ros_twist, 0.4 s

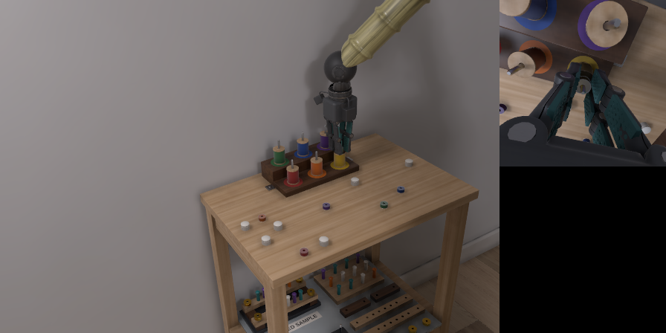R 791 -93 85, 0 0 -100, -23 -97 0, 17. Base. Camera -37 897 776, 68 -54 -50, -66 -75 -8

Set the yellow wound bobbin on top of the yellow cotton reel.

twist: {linear: {x: 0.000, y: 0.001, z: -0.002}, angular: {x: 0.00, y: 0.00, z: 0.00}}
gripper: {position: 0.036}
cmd_vel: {linear: {x: 0.000, y: 0.000}, angular: {z: 0.000}}
